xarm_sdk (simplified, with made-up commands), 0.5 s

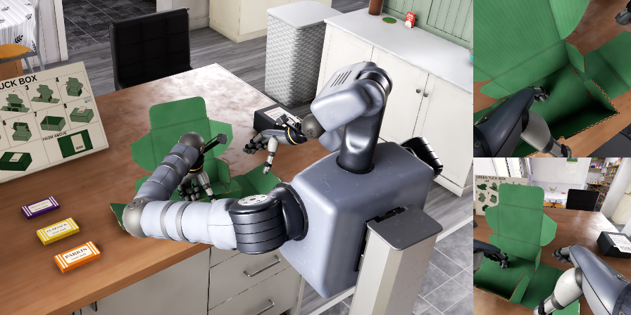R 549 -121 1065, 6 54 -84, 100 -9 1, 96, tips 15 -13 123, 22 106 124, 4 106 125, -12 107 122, -28 104 102. L 538 64 984, -47 -16 -87, -88 5 47, 96, tips 18 10 122, 21 -114 119, 5 -111 120, -13 -117 113, -28 -113 96. Base. Camera -671 803 2129, 67 -47 -57, -54 -84 6
right.set_servo_cartesian([548.6, -120.9, 1065.2, 179.5, -32.9, 84.9])
right.set_gripper_position(850)
right.move_thumb(14.6, -12.5, 122.6)
right.move_index(21.6, 106.1, 124.0)
right.move_middle(3.5, 106.4, 125.2)
right.move_ring(-12.4, 106.7, 121.9)
right.move_little(-28.2, 104.3, 102.3)
left.set_servo_cartesian([538.1, 63.7, 983.7, 151.9, -9.5, -88.1])
left.set_gripper_position(850)
left.move_thumb(17.7, 10.5, 122.3)
left.move_index(20.9, -114.5, 119.0)
left.move_middle(5.1, -111.0, 119.8)
left.move_ring(-13.1, -117.1, 113.4)
left.move_little(-27.8, -113.4, 95.6)
base.move(0.0, 0.0, 0.0)

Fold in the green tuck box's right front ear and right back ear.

right.set_servo_cartesian([540.4, -112.1, 1077.6, 179.8, -27.5, 84.6])
right.move_thumb(14.6, -12.7, 122.6)
right.move_index(21.5, 106.3, 123.9)
right.move_middle(3.6, 106.6, 125.2)
right.move_ring(-12.4, 106.7, 122.0)
right.move_little(-28.1, 104.8, 102.6)
left.set_servo_cartesian([535.4, 72.4, 1041.8, 150.1, -9.9, -87.9])
left.move_thumb(14.5, 36.2, 106.9)
left.move_index(20.9, -129.7, 106.7)
left.move_middle(4.1, -131.5, 107.2)
left.move_ring(-12.8, -131.5, 103.9)
left.move_little(-30.5, -125.2, 83.0)
